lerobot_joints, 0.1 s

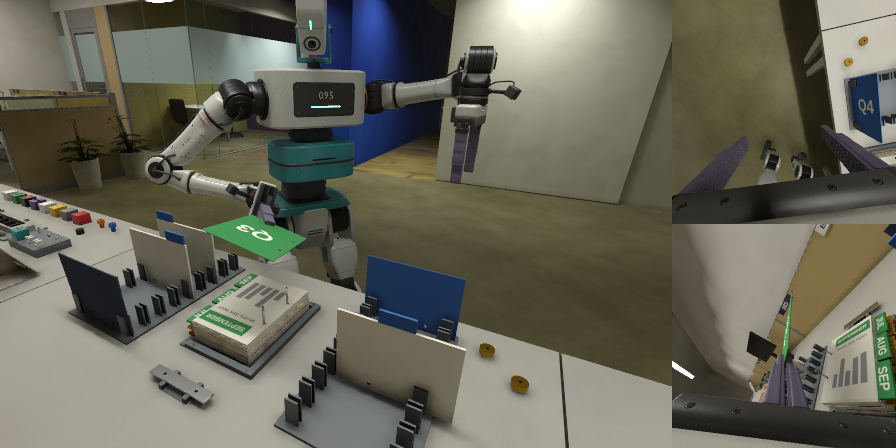R joints -29 46 -36 133 -83 -65 -11, 389 -276 200, 98 -20 4, -4 -37 -93, 1. L joints 101 36 -88 83 -82 100 -103, 520 200 301, 0 0 -100, 49 -87 0, 128. Torso joints 384. Base. Camera 1130 -510 512, -81 45 -38, 48 87 1
{"right_j1.pos": -29.4, "right_j2.pos": 45.7, "right_j3.pos": -35.7, "right_j4.pos": 132.7, "right_j5.pos": -83.5, "right_j6.pos": -64.6, "right_j7.pos": -11.1, "right_grip.pos": 1, "left_j1.pos": 100.6, "left_j2.pos": 35.9, "left_j3.pos": -87.6, "left_j4.pos": 83.2, "left_j5.pos": -82.4, "left_j6.pos": 99.5, "left_j7.pos": -102.7, "left_grip.pos": 100, "t1.pos": 384.4, "forward.pos": 0.0, "left.pos": 0.0, "turn_left.pos": 0.0}

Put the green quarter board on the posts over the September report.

{"right_j1.pos": -27.3, "right_j2.pos": 37.4, "right_j3.pos": -37.2, "right_j4.pos": 125.3, "right_j5.pos": -87.1, "right_j6.pos": -67.7, "right_j7.pos": -3.8, "right_grip.pos": 0, "left_j1.pos": 100.6, "left_j2.pos": 35.9, "left_j3.pos": -87.6, "left_j4.pos": 83.2, "left_j5.pos": -82.5, "left_j6.pos": 99.5, "left_j7.pos": -102.7, "left_grip.pos": 100, "t1.pos": 384.4, "forward.pos": -0.1, "left.pos": 0.1, "turn_left.pos": 0.0}
